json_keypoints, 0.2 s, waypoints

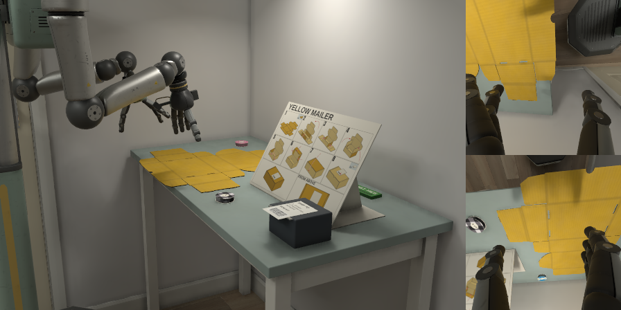R 464 -98 166, 21 -1 -98, 7 100 0, 126, tips 0 -75 145, 23 74 147, 0 74 147, -23 74 147. L 391 173 154, 19 -1 -98, -96 23 -18, 126, tips 0 76 145, 23 -102 130, 0 -74 147, -23 -102 130. Base. Camera -198 -1560 526, 48 84 -27, 87 -49 0
{"right": {"points": [438.7, -96.8, 283.0, 459.1, -170.8, 165.4, 469.0, -25.1, 166.1], "thumb": [0.0, -75.4, 145.1], "index": [23.0, 73.7, 146.7], "middle": [0.0, 73.7, 146.7], "ring": [-23.0, 73.7, 146.7]}, "left": {"points": [368.4, 173.9, 272.3, 320.8, 189.6, 141.1, 460.4, 155.9, 167.7], "thumb": [0.0, 75.7, 145.0], "index": [23.0, -102.0, 129.7], "middle": [0.0, -74.1, 146.5], "ring": [-23.0, -101.9, 129.7]}, "base": [0.0, 0.0, 0.000]}

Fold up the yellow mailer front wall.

{"right": {"points": [456.5, -84.5, 270.3, 472.1, -158.4, 151.8, 482.1, -12.6, 152.4], "thumb": [0.0, -75.3, 145.1], "index": [23.0, 73.6, 146.8], "middle": [0.0, 73.6, 146.8], "ring": [-23.0, 73.6, 146.8]}, "left": {"points": [367.7, 171.3, 268.8, 321.3, 186.2, 137.8, 458.4, 154.4, 163.8], "thumb": [0.0, 71.7, 147.0], "index": [23.0, -101.0, 129.7], "middle": [0.0, -67.1, 149.5], "ring": [-23.0, -101.0, 129.7]}}
